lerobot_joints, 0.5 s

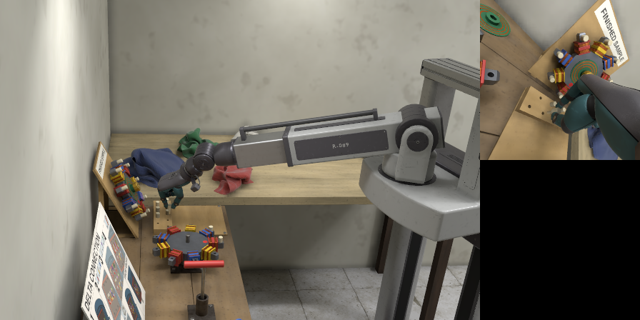R joints 35 74 132 -15 -36 -2, 610 -425 83, -12 -23 -97, 87 -49 0, 0, tips 15 39 122, 16 61 122, 7 32 73, -8 28 65, -17 31 56. Torso joints 715. Base. Camera 1131 1182 986, -39 -83 -40, -91 40 7
{"j1.pos": 35.0, "j2.pos": 74.0, "j3.pos": 131.6, "j4.pos": -14.5, "j5.pos": -36.0, "j6.pos": -1.7, "grip.pos": 0, "thumb_x.pos": 15.2, "thumb_y.pos": 38.6, "thumb_z.pos": 122.1, "index_x.pos": 16.0, "index_y.pos": 60.7, "index_z.pos": 122.0, "middle_x.pos": 6.9, "middle_y.pos": 32.2, "middle_z.pos": 73.4, "ring_x.pos": -8.0, "ring_y.pos": 28.0, "ring_z.pos": 65.4, "little_x.pos": -16.5, "little_y.pos": 30.6, "little_z.pos": 56.5, "t1.pos": 715.0, "forward.pos": 0.0, "left.pos": 0.0, "turn_left.pos": 0.0}

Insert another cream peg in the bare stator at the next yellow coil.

{"j1.pos": 28.8, "j2.pos": 74.7, "j3.pos": 52.0, "j4.pos": -15.8, "j5.pos": -37.1, "j6.pos": -0.3, "grip.pos": 0, "thumb_x.pos": 17.2, "thumb_y.pos": 54.5, "thumb_z.pos": 115.7, "index_x.pos": 18.1, "index_y.pos": 46.3, "index_z.pos": 118.1, "middle_x.pos": 6.9, "middle_y.pos": 32.2, "middle_z.pos": 70.4, "ring_x.pos": -8.1, "ring_y.pos": 28.1, "ring_z.pos": 63.2, "little_x.pos": -16.1, "little_y.pos": 30.5, "little_z.pos": 56.9, "t1.pos": 715.0, "forward.pos": -0.1, "left.pos": 0.2, "turn_left.pos": 0.0}
